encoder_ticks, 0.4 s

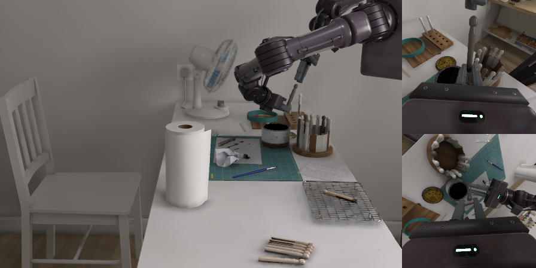R joints 110 42 -111 126 -47 3 -9, 400 -12 264, 12 46 -88, -10 89 45, 21. L joints 64 52 -91 96 -42 37 31, 417 55 159, -23 -84 -49, -97 26 0, 11. Torso joints 759. Base. Camera -503 1811 687, 57 -76 -31, -80 -60 0
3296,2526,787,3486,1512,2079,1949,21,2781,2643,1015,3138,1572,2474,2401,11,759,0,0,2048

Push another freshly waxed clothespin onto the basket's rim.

3197,2440,765,3408,1561,2005,1961,21,2781,2643,1015,3138,1572,2474,2401,0,759,0,0,2048
